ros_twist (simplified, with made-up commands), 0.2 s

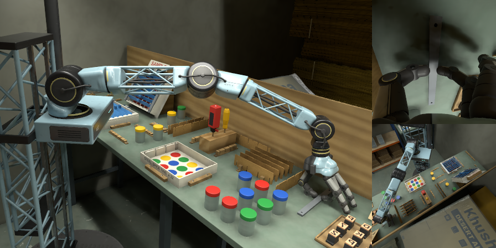R 1030 -146 8, 14 -15 -98, 66 -72 21, 14, tips 0 -21 157, 30 108 169, 0 16 160, -30 109 169. Base. Camera 480 -1136 672, 2 93 -37, 100 0 6

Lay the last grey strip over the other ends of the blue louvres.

twist: {linear: {x: 0.000, y: -0.002, z: 0.029}, angular: {x: 0.00, y: 0.00, z: 0.00}}
gripper: {position: 0.000}
thumb: {thumb_x: 0.000, thumb_y: 0.000, thumb_z: 0.000}
index: {index_x: 0.000, index_y: -0.024, index_z: 0.016}
middle: {middle_x: 0.000, middle_y: 0.000, middle_z: 0.000}
ring: {ring_x: 0.000, ring_y: -0.025, ring_z: 0.017}
cmd_vel: {linear: {x: 0.000, y: 0.000}, angular: {z: 0.00}}
